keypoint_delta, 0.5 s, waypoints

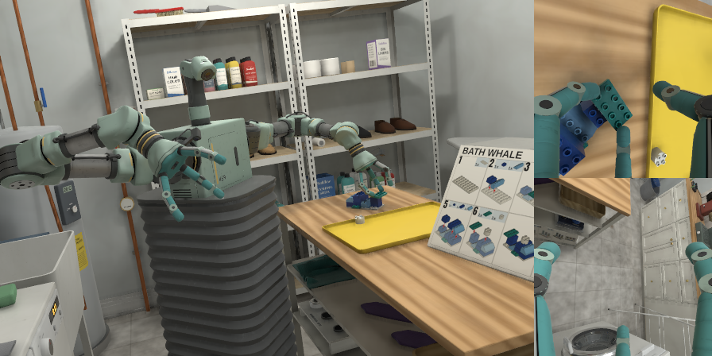R -156 195 964, 69 62 -37, -19 -34 -92, 142, tips 0 -82 147, 71 41 147, -71 41 147. L 365 425 1697, 37 87 -31, 67 -49 -56, 66, tips 0 46 147, 34 -18 147, -34 -19 147. Base. Camera 501, -3 19 98, 99 13 0

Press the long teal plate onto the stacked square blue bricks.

R500500500501500500500500500 L500509500491507508511492491t500500500i494496498m506500499 B500500500
